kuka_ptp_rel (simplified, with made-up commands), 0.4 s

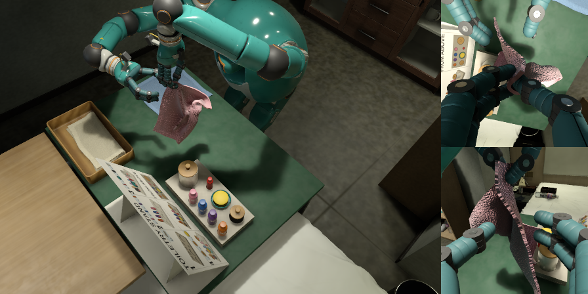R joints 110 47 -55 69 -24 70 -159, 542 67 311, -36 92 -17, 93 37 0, 42, tips 0 -30 145, 12 29 146, -12 29 146. L joints 151 54 -82 70 -60 112 -113, 518 115 365, 0 -1 -100, -98 -21 0, 0, tips 0 5 146, 12 -6 147, -12 -6 147. Torso joints 355. Base. Camera 942 719 1057, -43 -40 -81, -73 68 5

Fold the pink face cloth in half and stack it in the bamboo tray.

; hold
